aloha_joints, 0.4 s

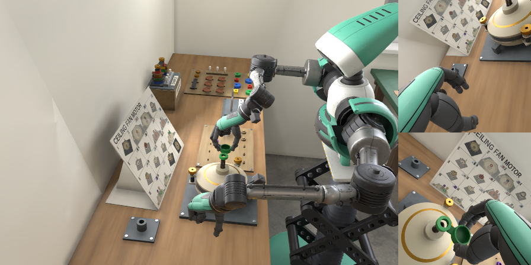R joints 101 1 -84 94 56 -97 90, 459 143 179, 0 1 -100, 100 -3 0, 31, tips 15 23 124, 23 68 125, 6 69 125, -10 43 56, -22 42 51. L joints 124 84 -115 77 122 -71 -58, 488 495 151, -1 1 -100, -70 72 1, 52, tips 15 -13 124, 23 -80 125, 6 -80 125, -10 -40 66, -21 -39 59. Torso joints 235. Base. Camera 456 1283 926, 7 -85 -52, -99 -10 3
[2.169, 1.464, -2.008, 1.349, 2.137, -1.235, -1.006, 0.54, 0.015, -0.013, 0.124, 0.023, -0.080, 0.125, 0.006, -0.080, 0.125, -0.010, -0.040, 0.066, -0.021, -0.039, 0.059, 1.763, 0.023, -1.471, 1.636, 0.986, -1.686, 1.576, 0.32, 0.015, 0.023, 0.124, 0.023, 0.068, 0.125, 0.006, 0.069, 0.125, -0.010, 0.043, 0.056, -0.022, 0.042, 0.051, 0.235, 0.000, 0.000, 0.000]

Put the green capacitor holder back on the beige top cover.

[2.169, 1.464, -2.008, 1.348, 2.137, -1.235, -1.006, 0.54, 0.015, -0.014, 0.124, 0.023, -0.080, 0.125, 0.006, -0.081, 0.125, -0.010, -0.040, 0.066, -0.021, -0.039, 0.060, 1.753, 0.021, -1.479, 1.632, 0.975, -1.679, 1.577, 0.17, 0.016, 0.041, 0.119, 0.023, 0.059, 0.123, 0.006, 0.059, 0.122, -0.011, 0.042, 0.056, -0.022, 0.042, 0.051, 0.235, 0.000, 0.000, 0.000]
